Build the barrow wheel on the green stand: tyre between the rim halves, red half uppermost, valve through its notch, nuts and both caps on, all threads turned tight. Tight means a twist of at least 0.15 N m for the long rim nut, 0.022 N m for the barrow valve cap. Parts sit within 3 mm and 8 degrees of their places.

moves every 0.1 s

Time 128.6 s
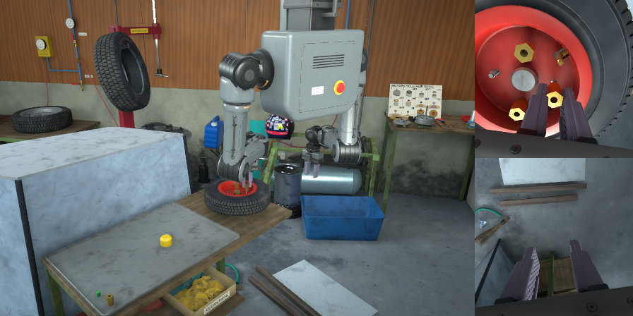C521 R590687672500600501567501426040e604624588 L508682631500600500600500507019e495625551

L500510500
L500507500
L500503500501504500500
L500502500501523500500
L500502500500543500500
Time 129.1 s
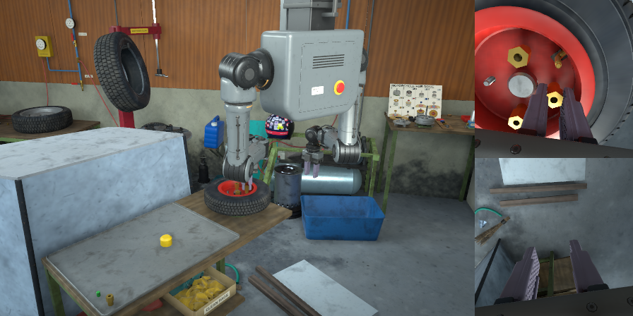C521 R590687672500600501567501426040e604624588 L508684631500600500600500492019e498625549

L500502500500552500500
L500502500501555500500
L500502500501555500500
L500502500500555500500
L500502500500555501500
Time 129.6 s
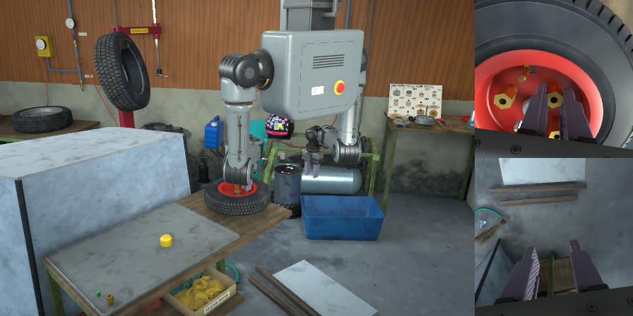C521 R590687672500600501567501426040e604624588 L508684631500600500545500411019e498625544

L500502500501555500500
L500502500500555500500
L500502500500555501500
L500502500500554500500
L500502500500555500500
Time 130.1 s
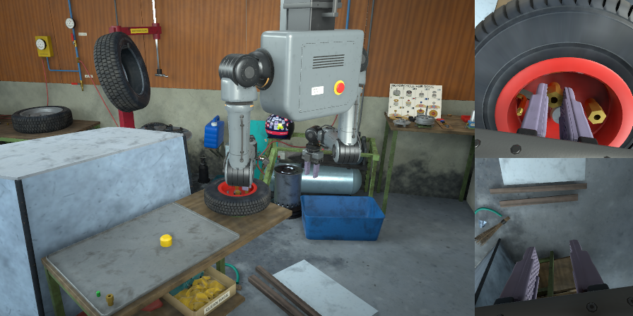C521 R590687672500600501567501426040e604624588 L508684631500600500447500415019e499626541

L500502500500555500500
L500502500500555500500
L500502499501555500500
L500502499500555500500
L500502499500554501500
